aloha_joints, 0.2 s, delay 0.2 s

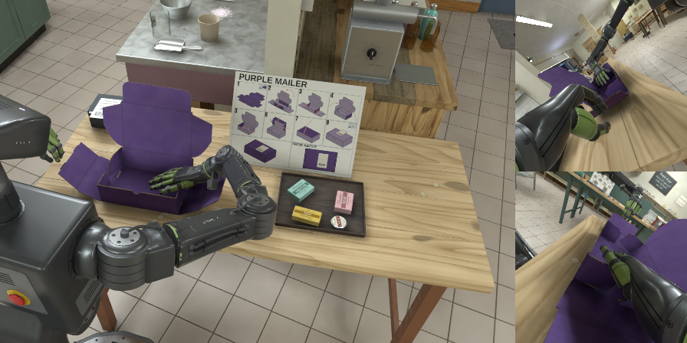R joints 72 41 -90 75 131 -64 -76, 468 -127 4, -17 19 -97, -8 98 20, 28, tips 57 104 74, 27 141 100, 4 153 102, -18 145 97, -40 123 85. L joints 47 69 -53 87 141 -70 -87, 438 276 87, 6 -46 -88, -8 88 -47, 21, tips 15 -28 125, 24 -65 125, 7 -65 125, -10 -40 66, -22 -40 59. Torso joints 364. Base. Camera -376 -567 1051, 70 17 -70, 28 -96 5
[0.819, 1.198, -0.928, 1.513, 2.454, -1.217, -1.518, 0.22, 0.015, -0.028, 0.125, 0.024, -0.065, 0.125, 0.007, -0.065, 0.125, -0.010, -0.040, 0.066, -0.022, -0.040, 0.059, 1.265, 0.714, -1.570, 1.308, 2.294, -1.124, -1.325, 0.30, 0.057, 0.104, 0.074, 0.027, 0.141, 0.100, 0.004, 0.153, 0.102, -0.018, 0.145, 0.097, -0.040, 0.123, 0.085, 0.364, 0.000, 0.000, 0.000]

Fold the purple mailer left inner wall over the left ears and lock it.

[0.788, 1.165, -0.934, 1.462, 2.447, -1.228, -1.557, 0.22, 0.015, -0.029, 0.125, 0.023, -0.065, 0.125, 0.007, -0.065, 0.125, -0.010, -0.040, 0.065, -0.022, -0.040, 0.059, 1.256, 0.702, -1.574, 1.284, 2.300, -1.138, -1.329, 0.30, 0.056, 0.104, 0.075, 0.027, 0.144, 0.097, 0.004, 0.153, 0.102, -0.018, 0.145, 0.098, -0.040, 0.122, 0.086, 0.364, 0.000, 0.000, 0.000]
